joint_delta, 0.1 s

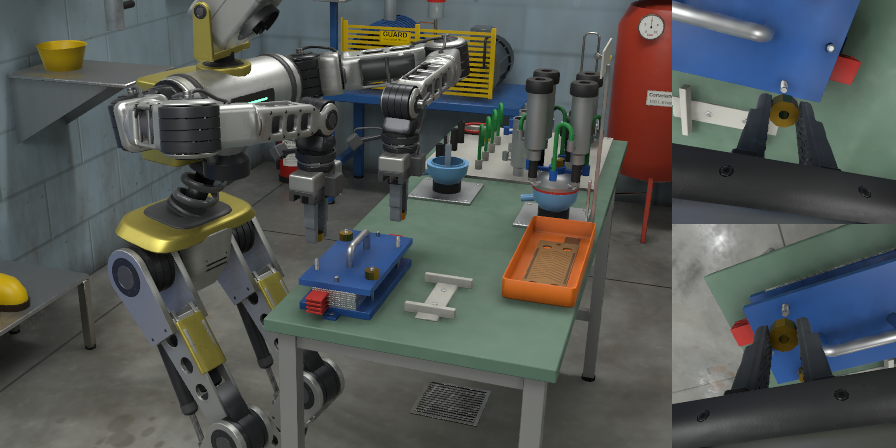R joints 103 30 -100 125 -82 81 -98, 312 -68 113, 0 -1 -100, -20 98 -1, 24. L joints 99 37 -97 117 96 -85 97, 369 105 114, 0 0 -100, -30 96 0, 24. Torso joints 327. Base. Camera 1244 -1231 708, -57 74 -36, 80 61 0

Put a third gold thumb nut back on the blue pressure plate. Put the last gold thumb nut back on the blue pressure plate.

R496499496500493497503476 L495500497500493503499476 B500500500
